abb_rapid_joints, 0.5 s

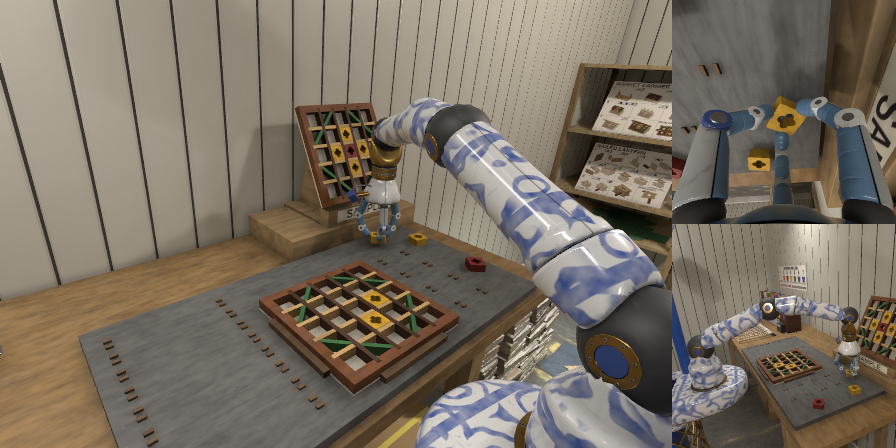R joints 7 61 -20 47 18 74 5, 672 -157 50, 1 0 -100, 89 -45 1, 33, tips 0 -21 144, 24 10 146, -24 10 146. Torso joints 518. Base. Camera -33 403 452, 78 -48 -39, -51 -86 4
MoveAbsJ [6.8,60.7,-19.8,46.9,18.0,74.1,4.8], vmax, fine, tool0;
g_MoveTo 33.1;
Set_thumb [0.0,-21.5,143.8];
Set_index [24.3,10.4,145.6];
Set_middle [-23.6,10.2,145.5];
Set_torso [518.4];
Set_base [0.0,0.0,0.0];

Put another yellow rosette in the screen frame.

MoveAbsJ [1.7,49.2,-20.2,62.4,16.4,70.5,4.6], vmax, fine, tool0;
g_MoveTo 18.0;
Set_thumb [0.0,-18.7,142.8];
Set_index [9.3,8.4,140.6];
Set_middle [-8.1,7.8,140.6];
